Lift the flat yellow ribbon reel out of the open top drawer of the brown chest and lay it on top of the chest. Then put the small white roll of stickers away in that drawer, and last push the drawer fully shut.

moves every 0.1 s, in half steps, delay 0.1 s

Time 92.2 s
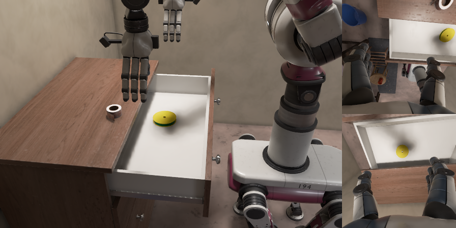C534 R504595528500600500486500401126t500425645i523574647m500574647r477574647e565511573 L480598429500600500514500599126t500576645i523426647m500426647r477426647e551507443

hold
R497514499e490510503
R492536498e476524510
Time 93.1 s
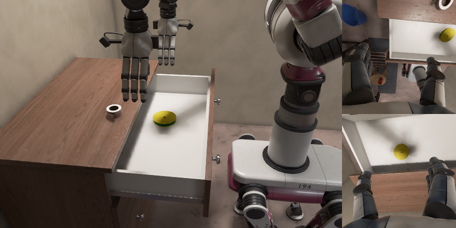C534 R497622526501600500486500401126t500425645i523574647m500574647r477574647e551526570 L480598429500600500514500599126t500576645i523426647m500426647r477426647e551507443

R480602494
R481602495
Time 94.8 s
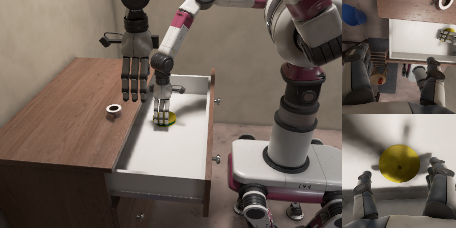C534 R491684524500600500486500401126t500425645i523574647m500574647r477574647e534568559 L480598429500600500514500599126t500576645i523426647m500426647r477426647e551507443

hold
R500504500
R500508500
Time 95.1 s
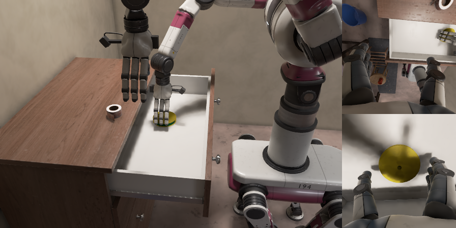C534 R491684524500600500486500401126t500425645i523574647m500574647r477574647e534569559 L480598429500600500514500599126t500576645i523426647m500426647r477426647e551507443

R503512501
R503512501
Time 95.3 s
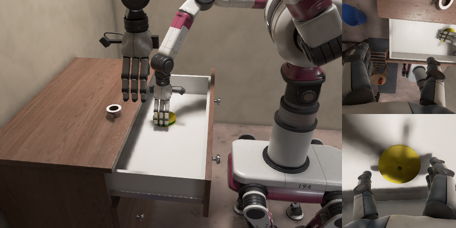C534 R491685524500600500486500401126t500425645i523574647m500574647r477574647e534570559 L480598429500600500514500599126t500576645i523426647m500426647r477426647e551507443

R503512501
R500512500
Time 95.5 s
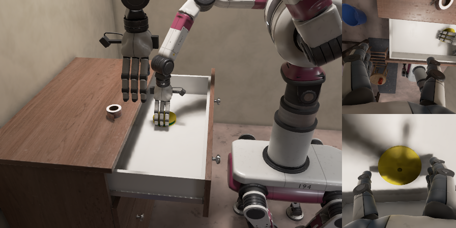C534 R492687524500600500486500401126t500425645i523574647m500574647r477574647e534570558 L480598429500600500514500599126t500576645i523426647m500426647r477426647e551507443

R500512500
R500512500
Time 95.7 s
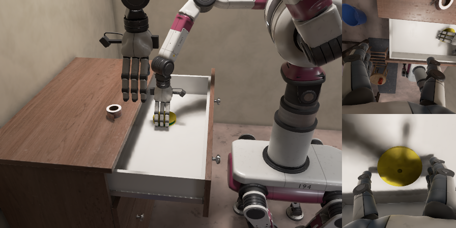C534 R492688524500600500486500401126t500425645i523574647m500574647r477574647e534572558 L480598429500600500514500599126t500576645i523426647m500426647r477426647e551507443

R500512500
R500512500
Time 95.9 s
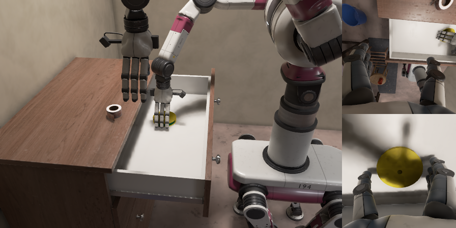C534 R492689524500600500486500401126t500425645i523574647m500574647r477574647e534573558 L480598429500600500514500599126t500576645i523426647m500426647r477426647e551507443

R500512500
R500512500
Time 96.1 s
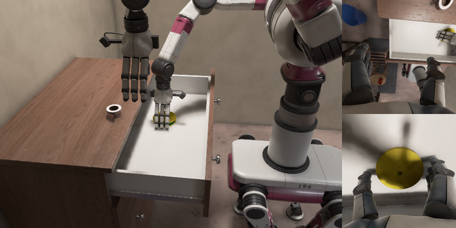C534 R492690524500600500486500401126t500425645i523574647m500574647r477574647e534574558 L480598429500600500514500599126t500576645i523426647m500426647r477426647e551507443

R500512500
R501512502
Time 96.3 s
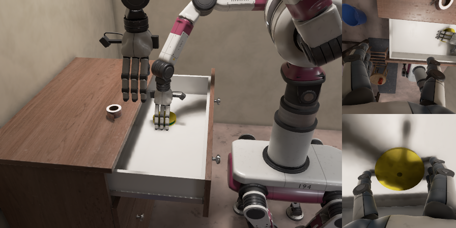C534 R491691524500600500486500401126t500424645i523574647m500574647r477574647e534575558 L480598429500600500514500599126t500576645i523426647m500426647r477426647e551507443

R500498500
R500498500
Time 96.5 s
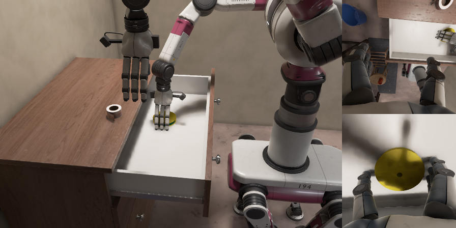C534 R492691524500600500486500401126t500424645i523574647m500574647r477574647e534574558 L480598429500600500514500599126t500576645i523426647m500426647r477426647e551507443

hold
hold
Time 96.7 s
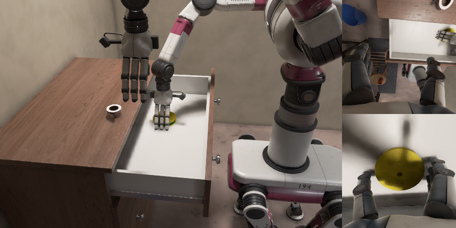C534 R491691524500600500486500401126t500424645i523574647m500574647r477574647e534574558 L480598429500600500514500599126t500576645i523426647m500426647r477426647e551507443

hold
hold
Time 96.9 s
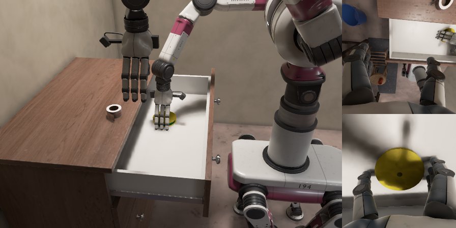C534 R492691524500600500486500401126t500424645i523574646m500574647r477574647e534574558 L480598429500600500514500599126t500576645i523426647m500426647r477426647e551507443

Rt500509500i500491500m500491500r500491500
Rt500512500i500488500m500488500r500488500
Rt500512500i500488500m500488500r500488500
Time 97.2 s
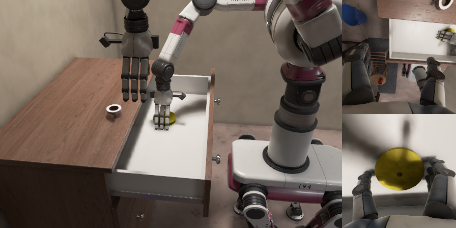C534 R492691524500600500486500401118t500431645i523566647m500566647r477566647e534574558 L480598429500600500514500599126t500576645i523426647m500426647r477426647e551507443

Rt500509500i500489500m500489500r500489500
Rt500508500i500488500m500488500r500489500
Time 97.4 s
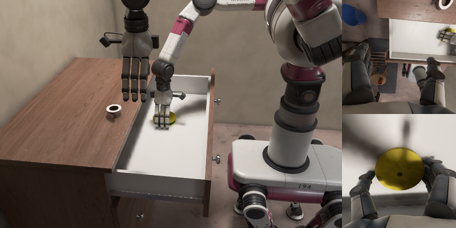C534 R492691524500600500486500401107t500435645i523560647m500560647r477560647e534574558 L480598429500600500514500599126t500576645i523426647m500426647r477426647e551507443

Rt500508500i500490500m500490500r500490500
Rt500499500i500495500m500501500r500495500
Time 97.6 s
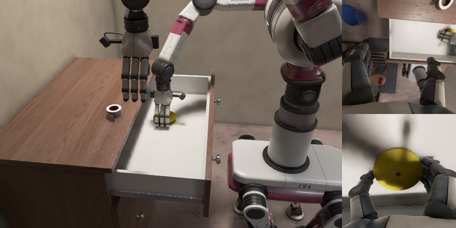C534 R492691524500600500486500401102t500437645i523553647m500557646r477553647e534574558 L480598429500600500514500599126t500576645i523426647m500426647r477426647e551507443

Rt500500501i500499500m500498500r500501500
Rt500509502i500496500m500494501r500498500
Rt500518503i500493501m500490501r500495501
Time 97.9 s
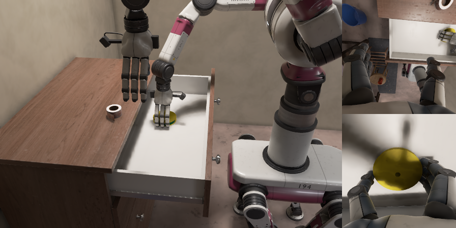C534 R492691524500600500486500401103t500436645i523553647m500557646r477553647e534574558 L480598429500600500514500599126t500576645i523426647m500426647r477426647e551507443

Rt500520502i500491501m500489501r500493501
Rt500519501i500488500m500485500r500489500
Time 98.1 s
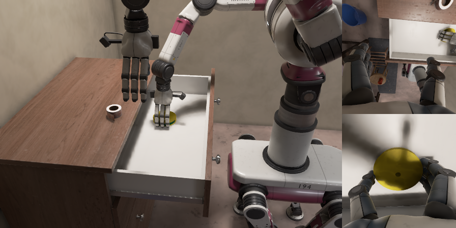C534 R492691524500600500486500401100t500439645i523552647m500557646r477552647e534574558 L480598429500600500514500599126t500576645i523426647m500426647r477426647e551507443

Rt500520501i500487500
Rm500484501r500489500
Ri500488500m500485501
R499498503
R499478503
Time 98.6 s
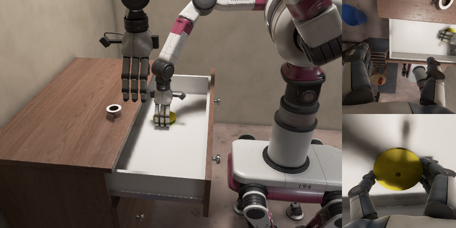C534 R492691524500600500486500401100t500438645i523552647m500556646r477551647e534574558 L480598429500600500514500599126t500576645i523426647m500426647r477426647e551507443

R500450500
R501418497
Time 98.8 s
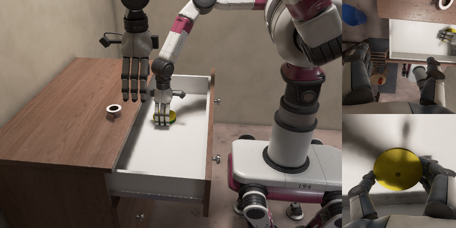C534 R491686525500600500486500401100t500438645i523552647m500556646r477551647e534570559 L480598429500600500514500599126t500576645i523426647m500426647r477426647e551507443

R501398497
R500390500
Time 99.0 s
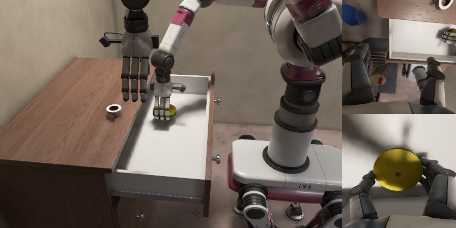C534 R492676524499600500486500401100t500438645i523552647m500556646r477551647e535562560 L480598429500600500514500599126t500576645i523426647m500426647r477426647e551507443

R500388500
R499388498
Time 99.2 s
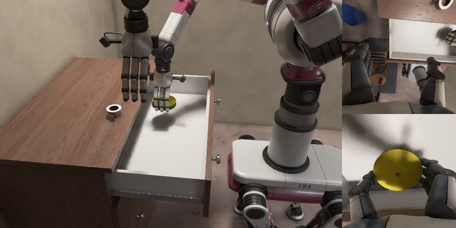C534 R492664524499600500486500401100t500438645i523552647m500556646r477551647e537553562 L480598429500600500514500599126t500576645i523426647m500426647r477426647e551507443

R497388502
R489392513
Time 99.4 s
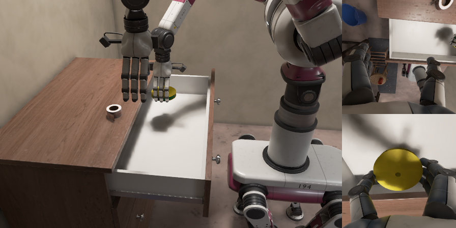C534 R491653524499600500486500401100t500438645i523552647m500556646r477551647e540546565 L480598429500600500514500599126t500576645i523426647m500426647r477426647e551507443

R477400528
R460424550
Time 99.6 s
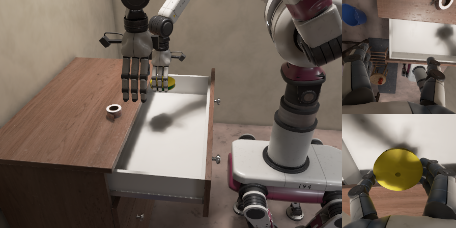C534 R489642527499600500486500401100t500438645i523552647m500556646r477551647e542540568 L480598429500600500514500599126t500576645i523426647m500426647r477426647e551507443

R445450568
R435478582
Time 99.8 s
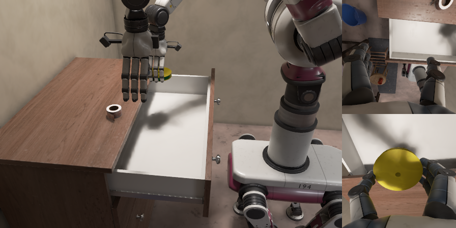C534 R484636534500600500486500401100t500438645i523552647m500556646r477551647e543541572 L480598429500600500514500599126t500576645i523426647m500426647r477426647e551507443

R431496586502502499500
R432506588
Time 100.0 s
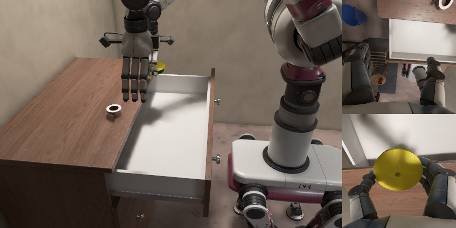C534 R477636543500600500486500401100t500438645i523552647m500556646r477551647e542545575 L480598429500600500514500599126t500576645i523426647m500426647r477426647e551507443

R432506588
R432512585
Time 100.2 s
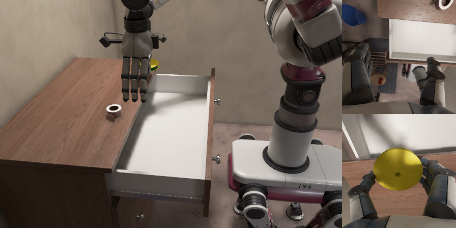C534 R470636552501600500485500401100t500438645i523552647m500556646r477551647e540551576 L480598429500600500514500599126t500576645i523426647m500426647r477426647e551507443

R437524581
R452544560
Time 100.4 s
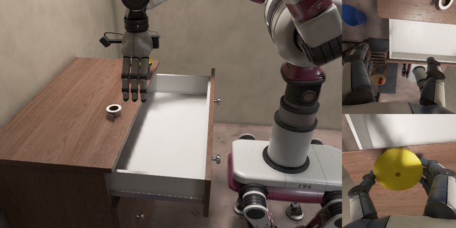C534 R463638560501600500485500401100t500438645i523552647m500556646r477551647e538559575 L480598429500600500514500599126t500576645i523426647m500426647r477426647e551507443

R469558538
R484554517
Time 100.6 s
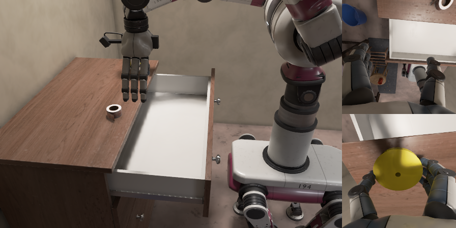C534 R460644565501600500485500401100t500438645i523552647m500556646r477551647e536567573 L480598429500600500514500599126t500576645i523426647m500426647r477426647e551507443

R492544507
R497530499
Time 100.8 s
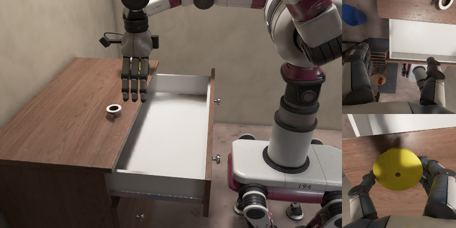C534 R459649566501600500485500401100t500438645i523552647m500556646r477551647e535572572 L480598429500600500514500599126t500576645i523426647m500426647r477426647e551507443

R499520498
R499508498
